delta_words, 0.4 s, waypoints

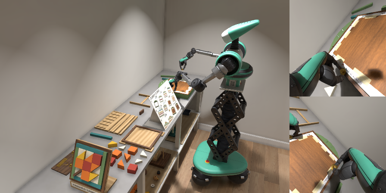R 409 869 2514, 1 100 -1, -98 1 18, 2, tips 16 34 124, 16 57 126, 6 45 63, -10 43 56, -22 42 51. L 286 1004 2259, 0 100 0, 67 0 -74, 18, tips 15 -23 125, 15 -68 125, 7 -43 70, -10 -41 64, -22 -40 57. Base. Camera 1089, 0 43 90, 100 0 0

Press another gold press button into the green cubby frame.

R right 20 down 96 away 55 ccw 9 close 2t501513496i502487496m500500500r500499501l500500500 L left 22 up 99 near 50 tipaway 0 close 4t500497500i500501500m499500504r500500502l500500502 B500500500
